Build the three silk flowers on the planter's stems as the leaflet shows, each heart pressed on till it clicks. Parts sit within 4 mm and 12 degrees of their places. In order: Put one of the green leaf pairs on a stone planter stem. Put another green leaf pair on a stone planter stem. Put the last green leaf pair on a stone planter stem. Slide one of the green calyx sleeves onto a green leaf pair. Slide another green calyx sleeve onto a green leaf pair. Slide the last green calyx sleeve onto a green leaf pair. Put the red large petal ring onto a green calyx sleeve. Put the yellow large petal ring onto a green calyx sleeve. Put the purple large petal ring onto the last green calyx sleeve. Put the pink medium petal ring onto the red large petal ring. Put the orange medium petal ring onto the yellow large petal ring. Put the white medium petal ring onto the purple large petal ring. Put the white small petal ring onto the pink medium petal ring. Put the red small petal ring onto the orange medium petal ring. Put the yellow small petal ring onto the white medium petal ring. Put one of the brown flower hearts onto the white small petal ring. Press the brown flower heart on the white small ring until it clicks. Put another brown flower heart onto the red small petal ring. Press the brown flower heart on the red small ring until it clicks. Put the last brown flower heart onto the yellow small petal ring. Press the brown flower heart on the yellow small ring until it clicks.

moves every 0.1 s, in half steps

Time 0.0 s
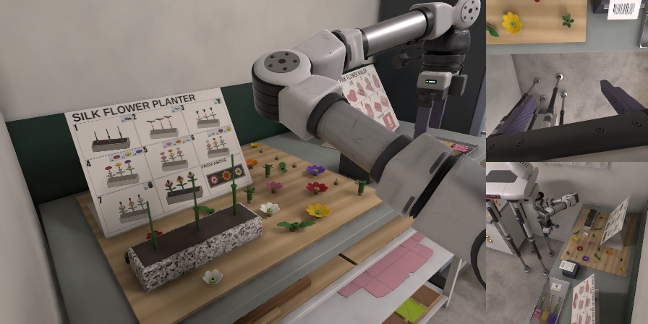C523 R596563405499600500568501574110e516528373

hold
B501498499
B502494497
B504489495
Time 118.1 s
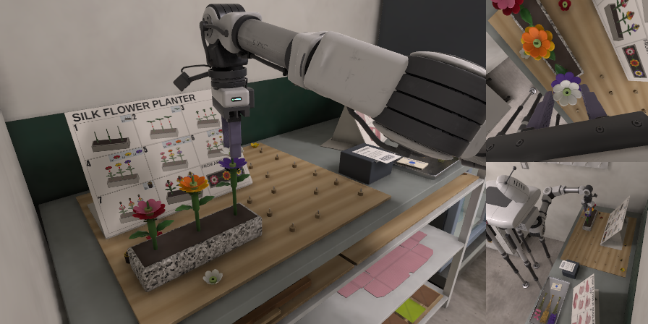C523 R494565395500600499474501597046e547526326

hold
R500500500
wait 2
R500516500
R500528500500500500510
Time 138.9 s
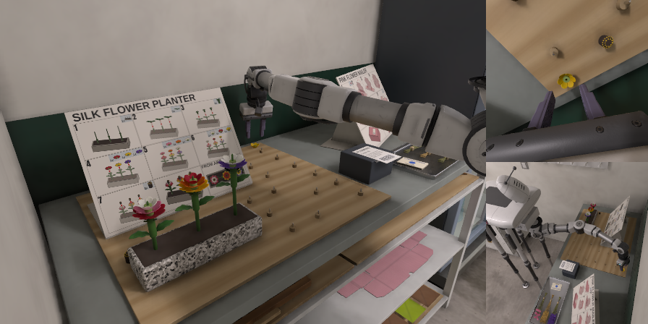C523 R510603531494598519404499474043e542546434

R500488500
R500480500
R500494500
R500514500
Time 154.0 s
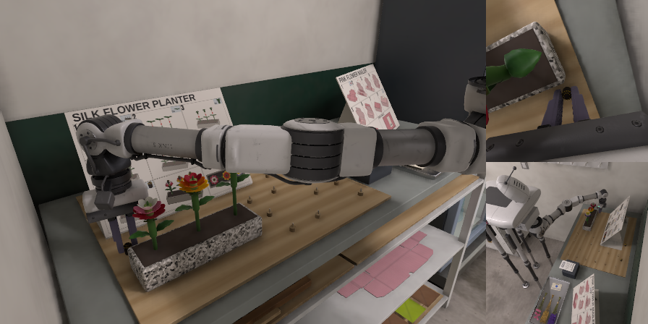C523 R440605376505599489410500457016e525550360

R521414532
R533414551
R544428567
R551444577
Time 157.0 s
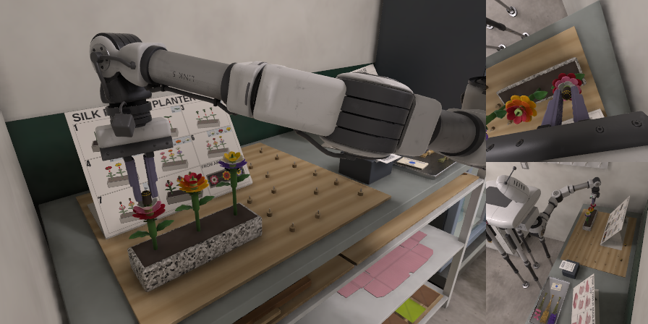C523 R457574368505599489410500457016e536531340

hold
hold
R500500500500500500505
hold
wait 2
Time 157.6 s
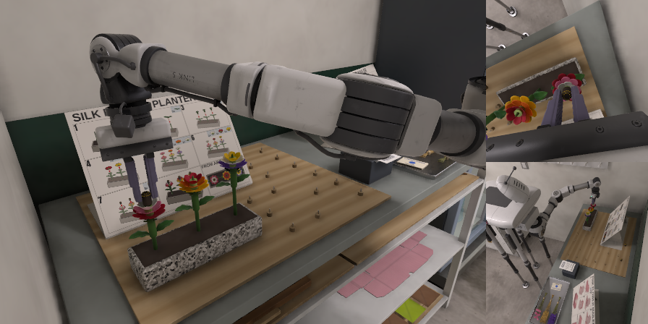C523 R457574368505599489410500457021e536531340

hold
hold
R500496500503500501500
R500488500506500504500
R500484500509500504500
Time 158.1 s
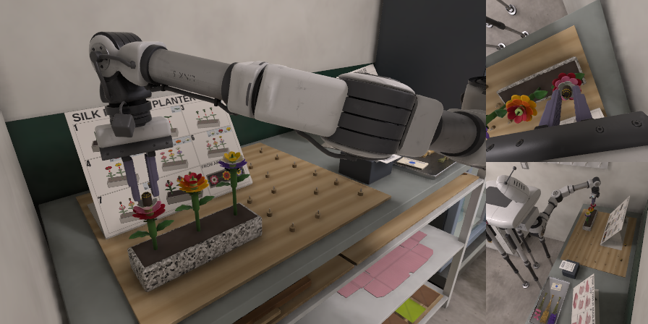C523 R457573368504600492410500457021e536531339

R500484500512500505500
R500490500512500505500
hold
R500500500
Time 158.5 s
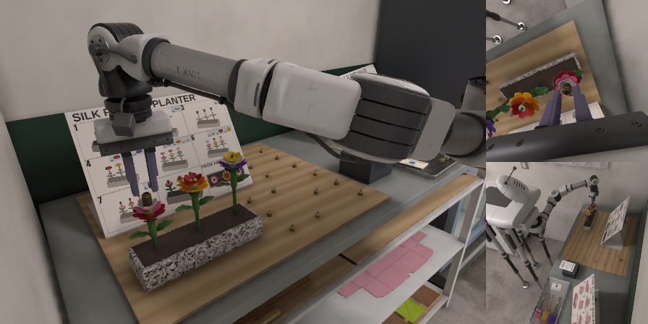C523 R457571368501600498410500457021e538531336

hold
R500500500500500500497
R500500500
hold
hold
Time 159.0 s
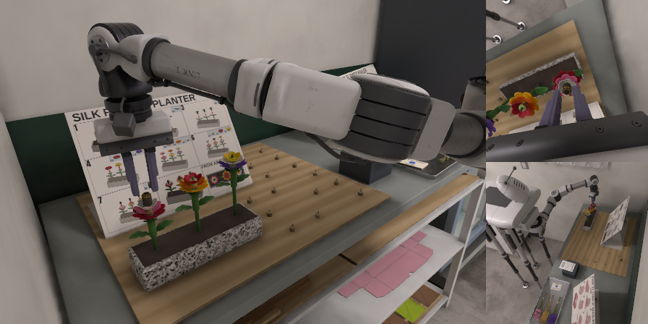C523 R457571368501600498410500457021e538531336

hold
R500500500500500500497
hold
R500500500500500500497
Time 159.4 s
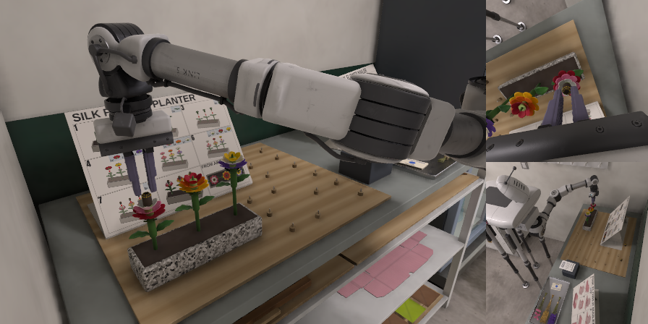C523 R457571368501600498410500457015e538531336

hold
R500500500500500500497
hold
hold
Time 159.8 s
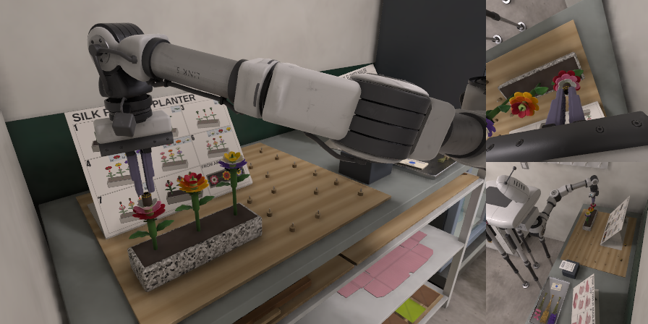C523 R457571368501600498410500457007e538531336

R500504500
R500508500
R500512500
R500514500
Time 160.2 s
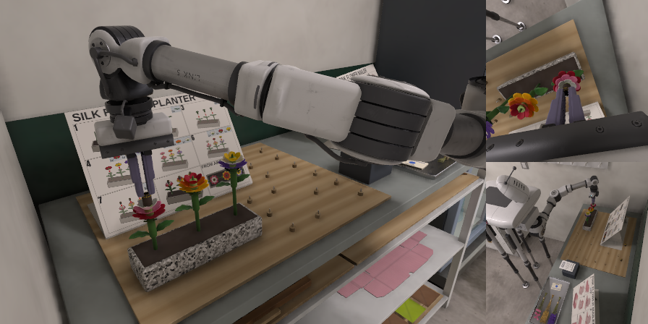C523 R457572368501600498410500457007e538532335

R500518500
R499524498
R499526498
hold
hold
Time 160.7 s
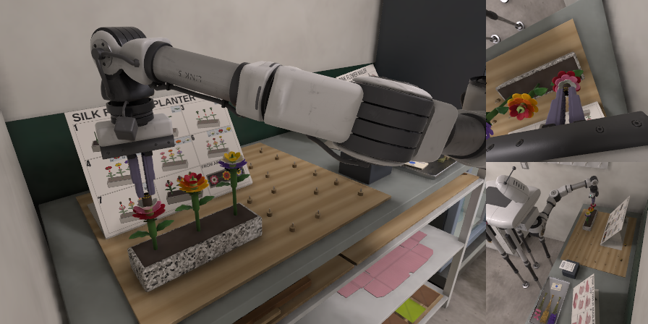C523 R457572368500600499410499457007e538532335

R500506500
R503488501
R514460513499498498500
R528438533500496500518
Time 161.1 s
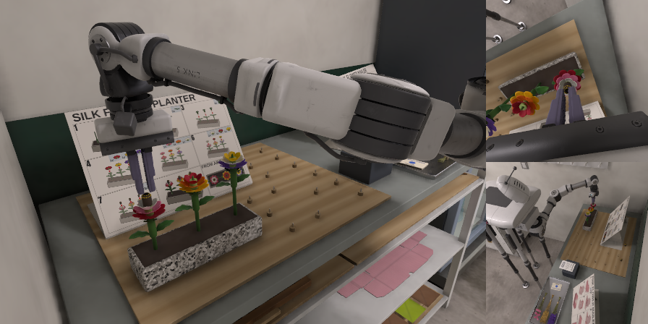C523 R458569369501600498410500456007e539530336

R547444557500496500500
R560462573501494502500
R568476580503492501500
R572484582502490499500
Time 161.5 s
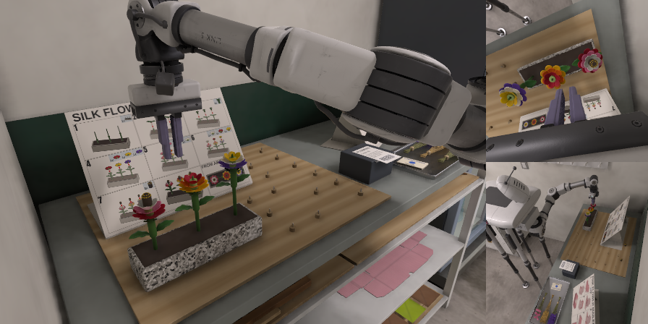C523 R469560383500600499412499453017e542524334

R572492587502490499500
R572498587503492501500
R571502585503492501500e495500507
R568502589503490501500e487510514
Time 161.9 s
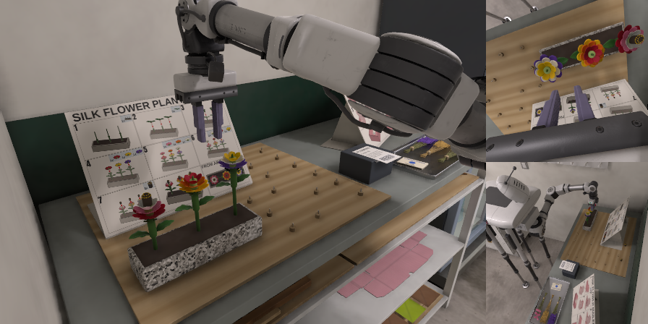C523 R485559401499600500415499447025e543522335

R563502591503490501500e482506525
R558502596503490501500e483494536
R551502600503490501500
R543502601502490499500
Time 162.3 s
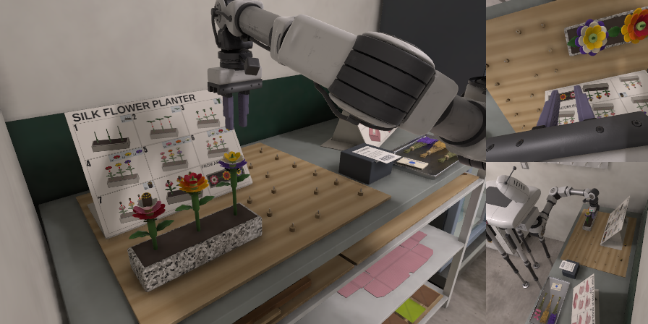C523 R497559421497600501420498441025e539521342

R536502605503490501500
R528502607503488501500
R520502609503488501500
R512502611503490501500
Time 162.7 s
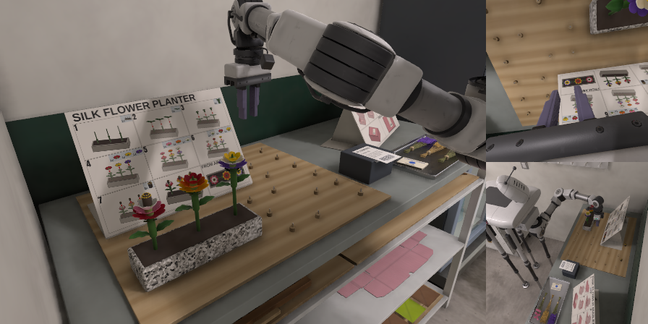C523 R504560444497600502425499434025e534518359

R503502611504490503500e477512595
R496502610504490503500e476526602
R490502611503490501500e486522608
R485504611501490502500
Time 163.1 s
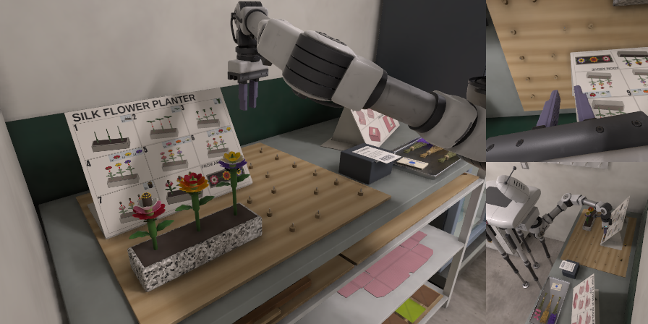C523 R503560468496600504430499429025e530522381

R482508608502490504500
R481516607502490504500
R479528603504490503500
R480542600504492503500
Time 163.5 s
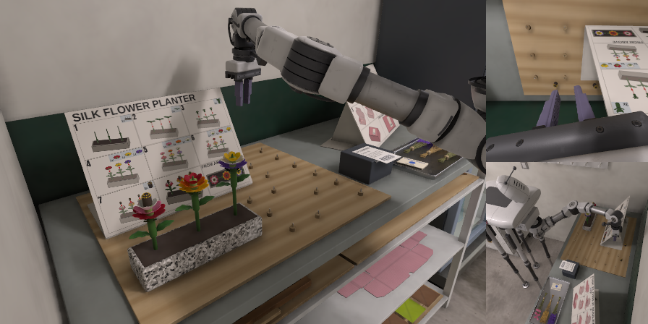C523 R500562488494600504435499424025e533525405

R481558591502492504500
R484574578502492504500
R485588562502492504500
R486598548501492502500
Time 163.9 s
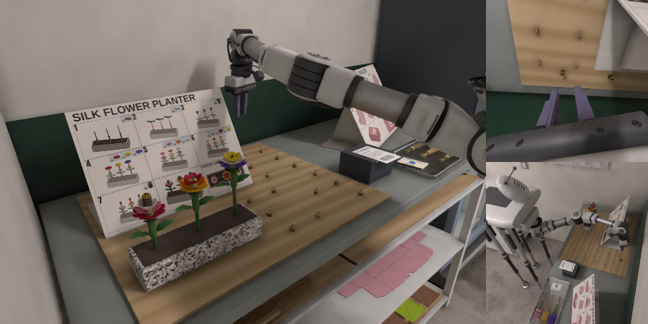C523 R497575506492600504440499420025e538534423

R490604532501494502500
R495606521501496502500
R497588508
R499564503503498501500
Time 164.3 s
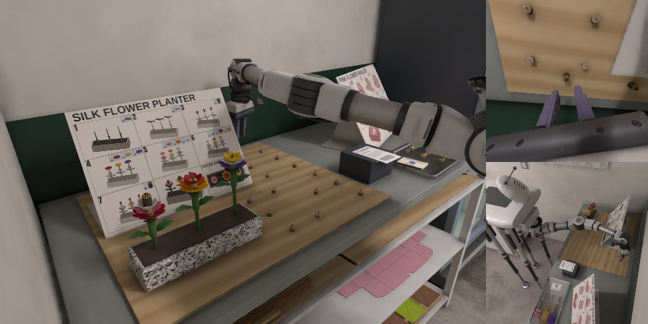C523 R496599512491600504443498418025e538544428

R500532500
hold
hold
hold
hold
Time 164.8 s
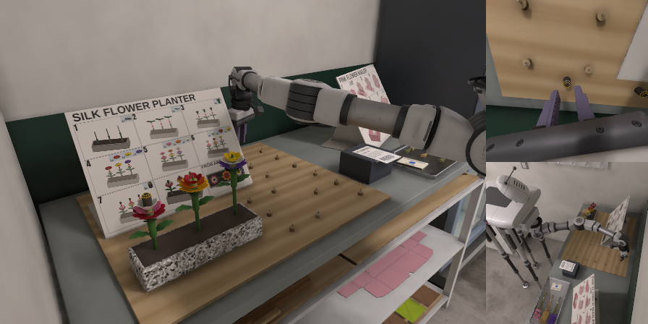C523 R496603512491599505443499418025e537546426

R499516498
R499534498
R498544501
R500540500
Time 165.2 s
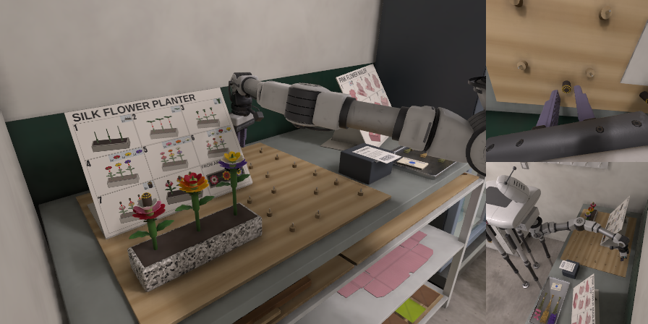C523 R496609512491599505443499418025e537549426

R500524500
hold
hold
R500500500500500500497
hold
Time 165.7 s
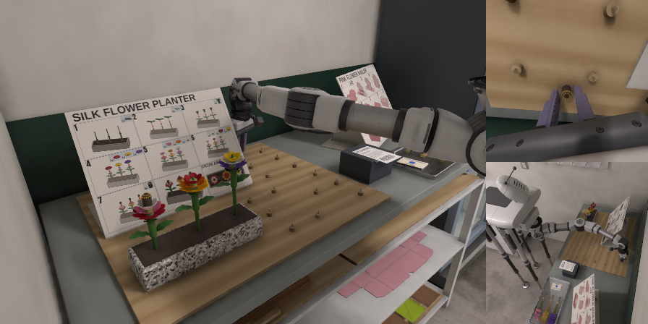C523 R496612512491599505443499418025e536550426

hold
R500500500500500500497
hold
R500500500500500500497
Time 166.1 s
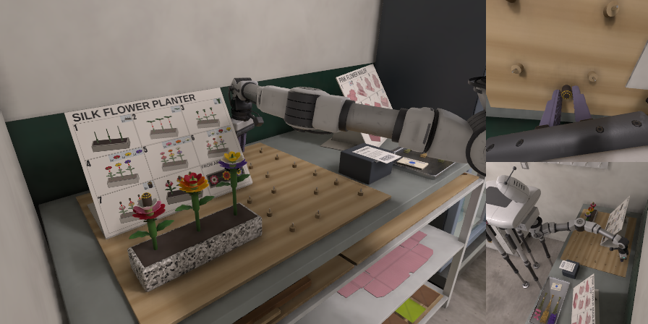C523 R495612512491599505443499418019e536550426

hold
R500500500500500500497
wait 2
R500498500
R500492500
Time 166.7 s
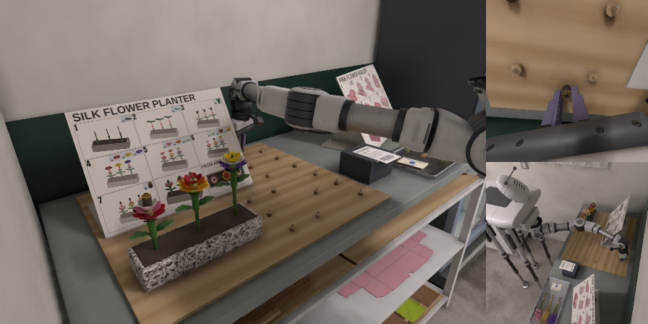C523 R495612512491599505443499418016e536550426

R502480499
R503452496
R503424489
R509406478
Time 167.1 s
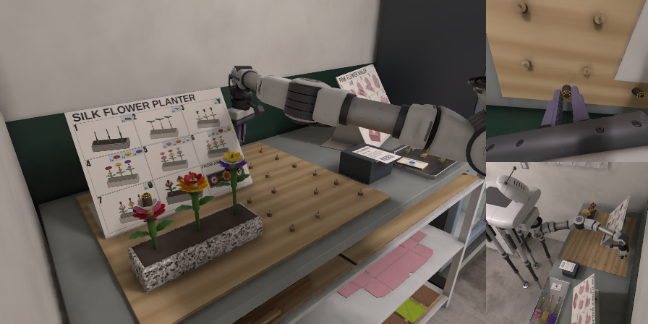C523 R496602511491599505443499418016e536545425

R512404462
R518412443
R524422429
R528434418
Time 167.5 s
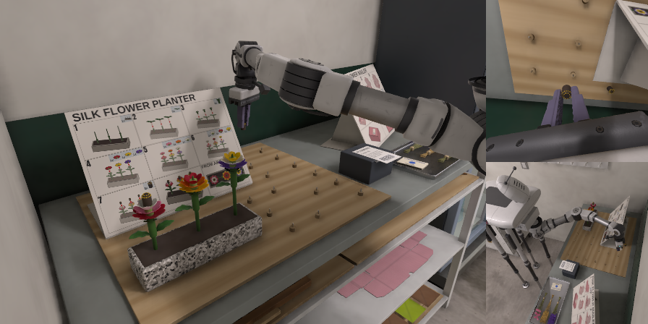C523 R500582498490599506444499417016e532534411

R531448412
R532462409
R531472412
R529478416
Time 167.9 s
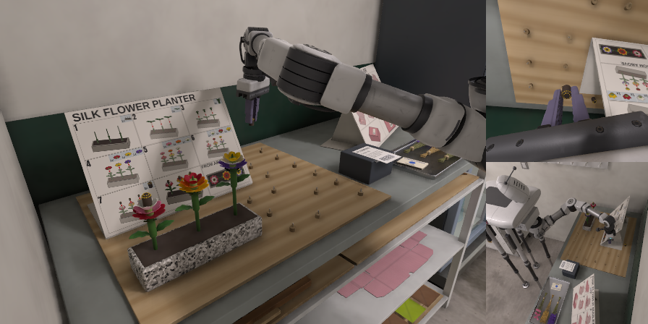C523 R507574479490599506444499417016e529526390

R526484419
R524484411
R520482400
R515480393499500498500
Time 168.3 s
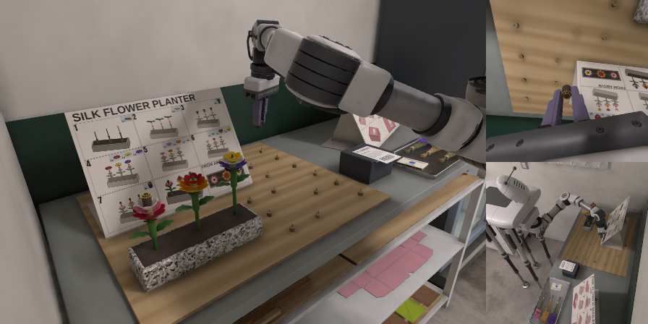C523 R511570460490599506444499417016e530523370

R506480393e519498401
R494480393e523502405
R485480393e527506408
R477480395
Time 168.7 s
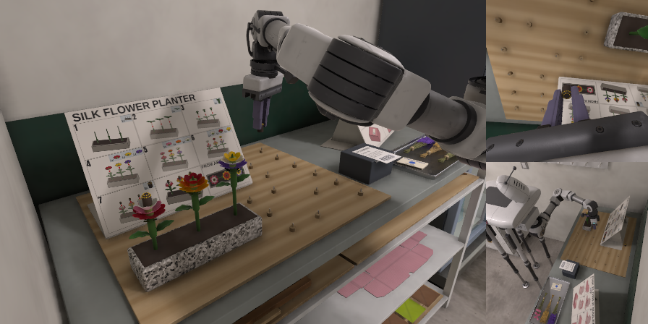C523 R510566437491599506444500417016e535522350

R469480397
R458482400
R452482406
R452484419
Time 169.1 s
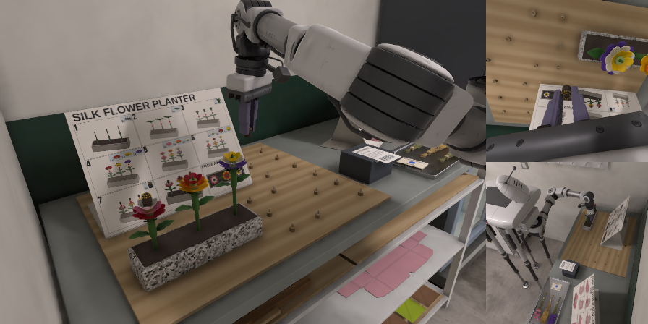C523 R502562419491599506444500417016e541524335

R455486431
R450486429
R442486422
R436490416
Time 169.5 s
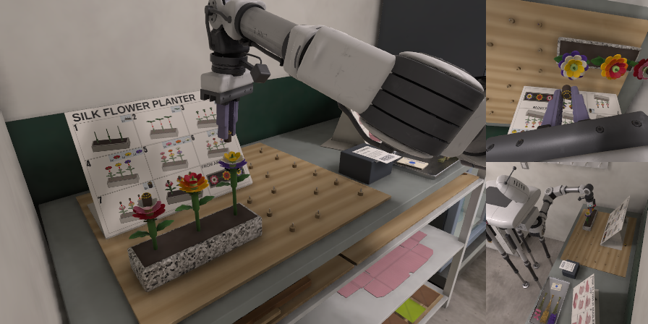C523 R490559401492600505444500417016e545526328

R436498414
R438512415
R444524421
R460536444
